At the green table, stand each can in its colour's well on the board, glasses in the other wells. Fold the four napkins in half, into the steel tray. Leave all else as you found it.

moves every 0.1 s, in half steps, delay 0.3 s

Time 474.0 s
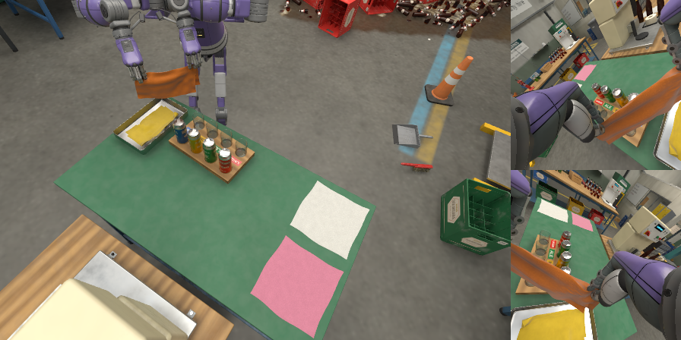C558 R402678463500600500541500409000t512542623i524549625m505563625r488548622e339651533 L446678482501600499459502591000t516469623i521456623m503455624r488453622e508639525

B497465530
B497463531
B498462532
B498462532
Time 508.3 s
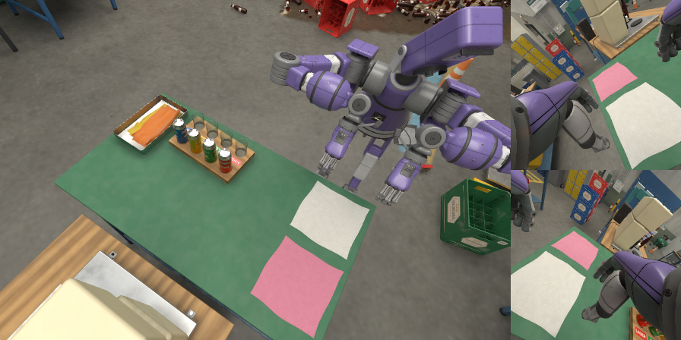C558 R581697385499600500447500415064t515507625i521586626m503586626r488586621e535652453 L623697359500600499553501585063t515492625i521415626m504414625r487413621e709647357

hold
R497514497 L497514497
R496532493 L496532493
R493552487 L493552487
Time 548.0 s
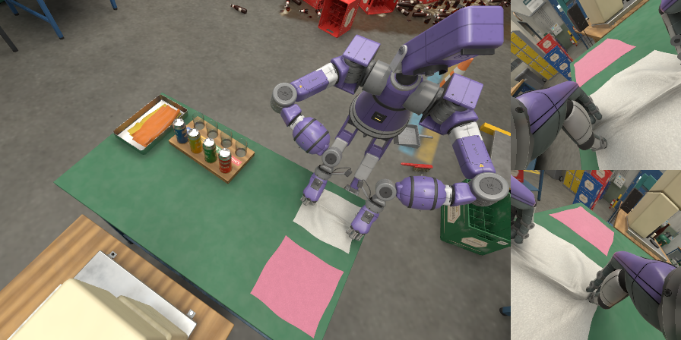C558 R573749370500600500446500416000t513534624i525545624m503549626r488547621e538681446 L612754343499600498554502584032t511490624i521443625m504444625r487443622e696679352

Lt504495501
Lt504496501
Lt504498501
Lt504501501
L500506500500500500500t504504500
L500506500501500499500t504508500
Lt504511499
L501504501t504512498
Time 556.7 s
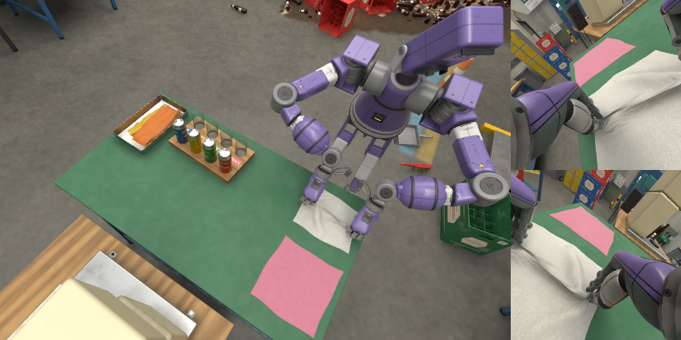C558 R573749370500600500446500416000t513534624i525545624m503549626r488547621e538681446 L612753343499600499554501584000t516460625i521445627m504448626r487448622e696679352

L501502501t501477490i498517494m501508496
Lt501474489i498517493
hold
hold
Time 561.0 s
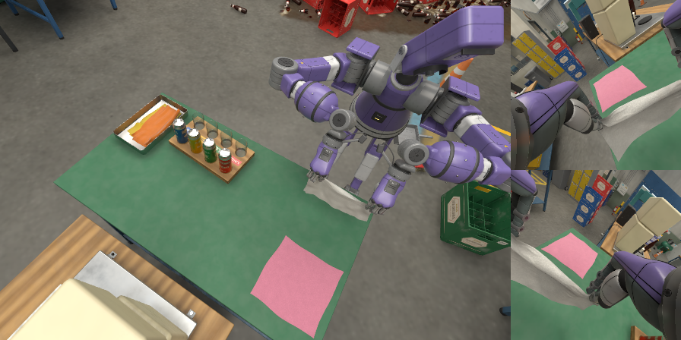C558 R567700370500600500453500412000t512537624i524544624m503549625r488547621e534657453 L608700346499600499547501588000t514460625i518447626m503452626r487454622e695651353

R467468496500484500500e496490518 L477468523500484500500
R467466496500484500500e496490518 L477468523501482499500
R467466496500482500500e497490514 L476468524500482500500
R467470496500482500500 L476468524499482499500
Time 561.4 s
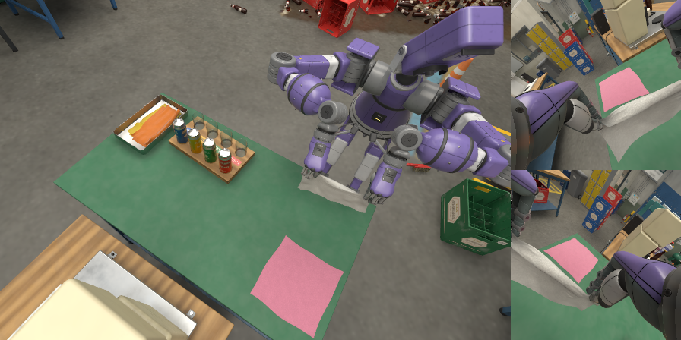C558 R560692369500600500465500406000t512537624i525544624m503549626r488547621e533656458 L604692351499600499535501594000t514460625i518447626m503452625r487454622e686646354

R469468497499482501500 L477468523500482500500
R470468496500484500500 L475468523500484500500e458470520
R473474496500486500500 L477474520500486500500e466464523
R479478496500488500500 L482476516500488500500e473462524
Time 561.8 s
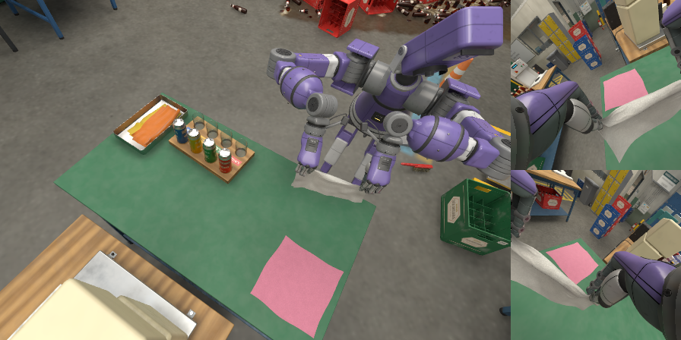C558 R553685368500600500478500402000t512537624i525544624m503549626r488547621e532654461 L599685356500600499522501598000t514460625i518447626m503452625r487454622e676641357

R484486499500490500500 L487484513500490500500e482474518
R490486499 L492488509500494500500
R496494499500498500500 L496496504
hold
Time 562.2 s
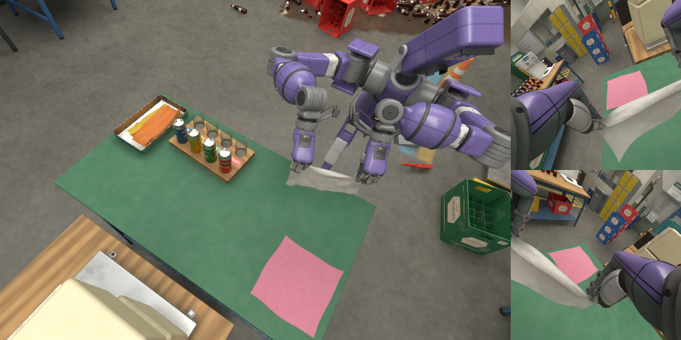C558 R547680367500600500489500401000t512537624i525544624m503549626r488547621e532653461 L594679360500600499511501599000t514460625i518447626m503452625r487454622e669634362

hold
hold
hold
hold
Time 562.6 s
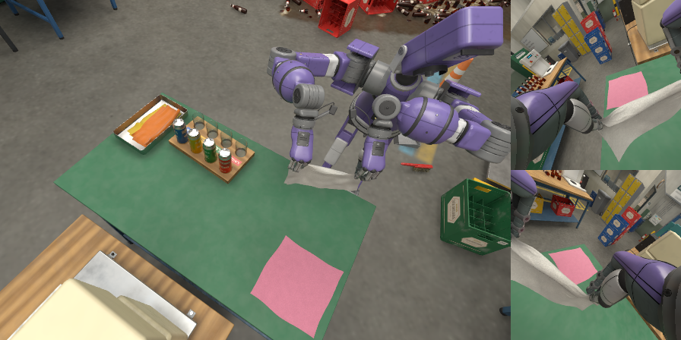C558 R546678367500600500492500400000t512537624i525544624m503549626r488547621e533653461 L593678362500600499508501600000t514460625i518447626m503452625r487454622e667632363

hold
hold
hold
B500498500
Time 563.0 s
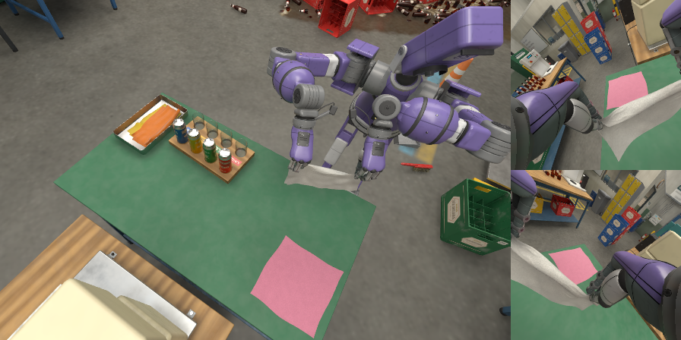C558 R546678367500600500492500400000t512537624i525544624m503549626r488547621e533653461 L593678362500600499509501600000t514460625i518447626m503452625r487454622e667632363

B499497501
B498495502
B498494502
B498492502
B497491502
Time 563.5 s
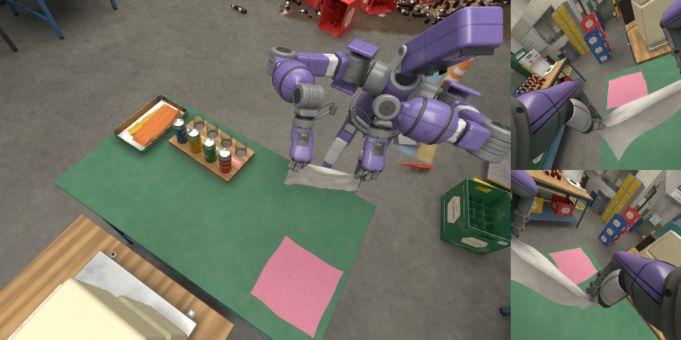C558 R546678367500600500492500400000t512537624i525544624m503549626r488547621e532653461 L593678362500600499508501600000t514460625i518447626m503452625r487454622e667632364

B497489503
B497488504
R499500501 B496486504
B495485504
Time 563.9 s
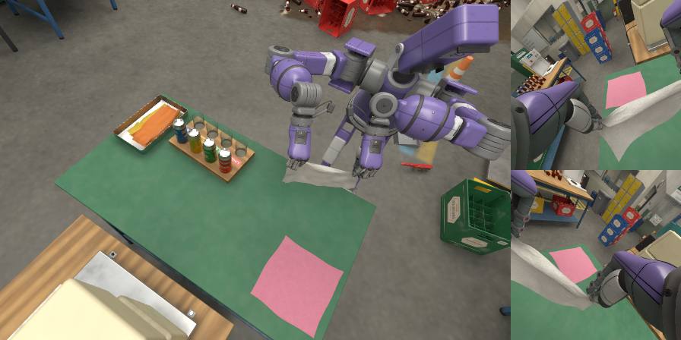C558 R544678369499600500492500400000t512537624i525544624m503549626r488547621e530653463 L591678364500600499508501600000t514460625i518447626m503452625r487454622e665632366

B495484505
B495482506
B495481506
B494479506
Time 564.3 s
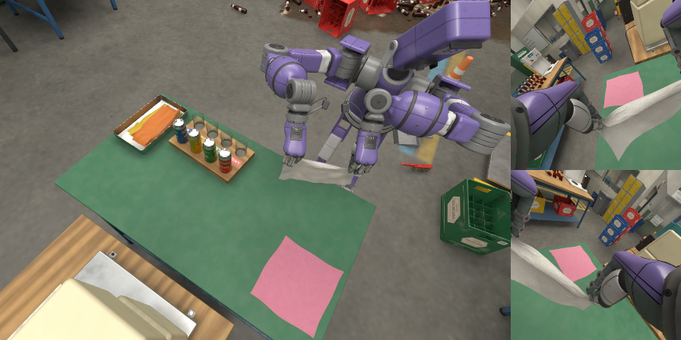C558 R541678373500600500494500400000t512537624i525544624m503549626r488547621e526653466 L588678368500600499507501600000t514460625i518447626m503452625r487454622e662632371

B493478506
B493476507
B493475507
B493474508
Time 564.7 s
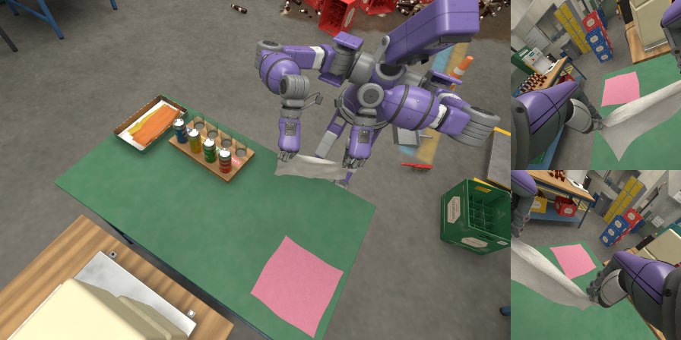C558 R537678377500600500495500400000t512537624i525544624m503549626r488547621e520653470 L584678373500600499505501600000t514460625i518447626m503452625r487454622e658632377

B492473508
B492471508
B492471508
B491470509
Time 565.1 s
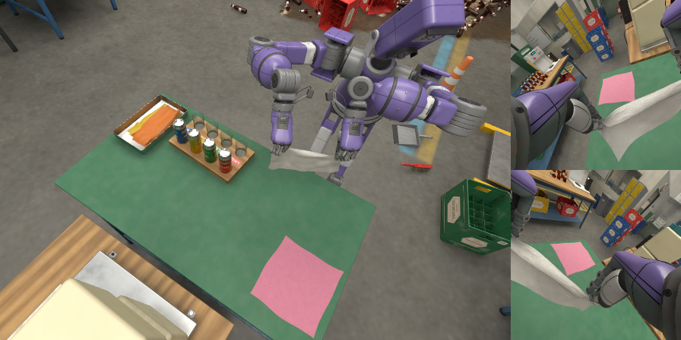C558 R532678383500600500497500400000t512537624i525544624m503549626r488547621e513653476 L579678380500600499503501600000t514460625i518447626m503452625r487454622e653632386

B491469510
B491468510
B490466510
B490465510
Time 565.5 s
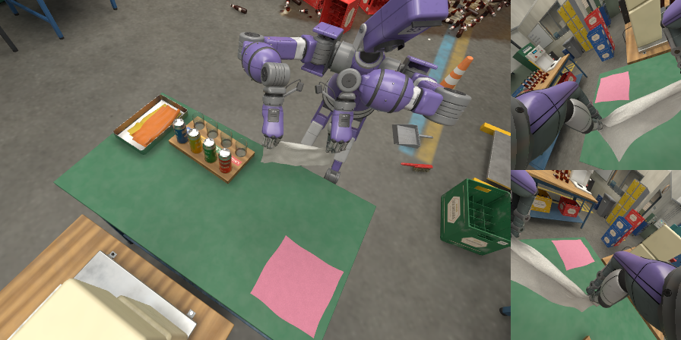C558 R525678389500600500500500400000t512537624i525544624m503549626r488547621e504653482 L572678388500600499500501600000t514460625i518447626m503452625r487454622e646632396

B490464510
B490464510
L501500499 B490463511
B490463511
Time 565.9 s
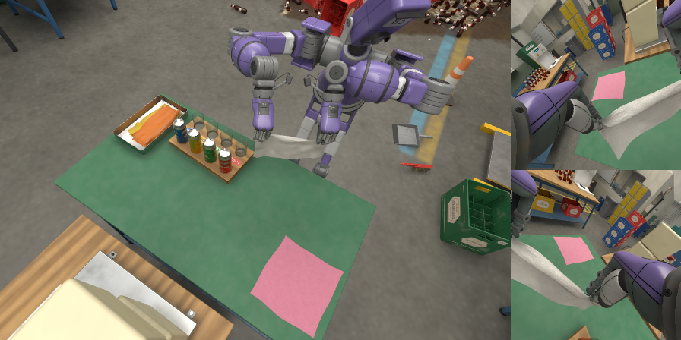C558 R518678397499600500503500400000t512537624i525544624m503549626r488547621e493653488 L565678397500600499497501600000t514460625i518447626m503452625r487454622e638632407

B489462511
B489461511
B489461511
B489461511
